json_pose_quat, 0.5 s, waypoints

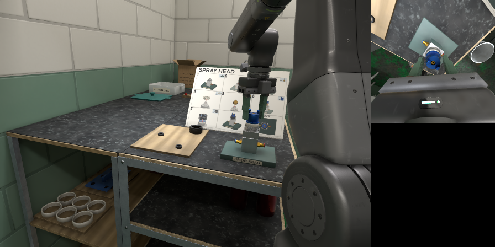R 528 -99 1053, 0 0 -100, 22 -98 0, 50. Base. Camera -134 236 1237, 94 -16 -30, -16 -99 3
{"arm": {"position": [0.528, -0.099, 1.053], "rotation": [0.000, -0.994, -0.109, 0.000], "gripper": 0.050}, "base": [0.000, 0.000, 0.000]}

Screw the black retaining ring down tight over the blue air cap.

{"arm": {"position": [0.539, -0.092, 1.096], "rotation": [0.000, -0.993, -0.116, -0.001], "gripper": 0.074}}
